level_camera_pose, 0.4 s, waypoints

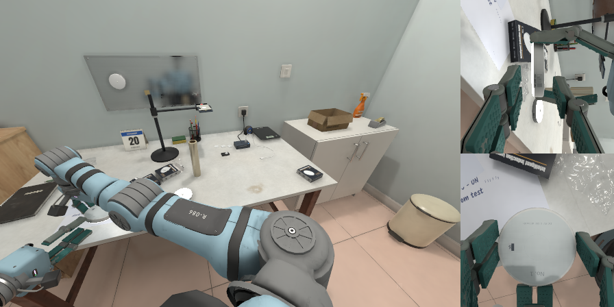R -437 438 338, -13 98 16, 98 15 -13, 81. L -448 431 266, 8 25 96, 18 -95 23, 35. Camera 535, 0 53 85, 100 0 0
R391610335487598516598515487081 L388608316508525596518405523035

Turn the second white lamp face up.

R391610334487598516598515489071 L388608318508525597518404523042
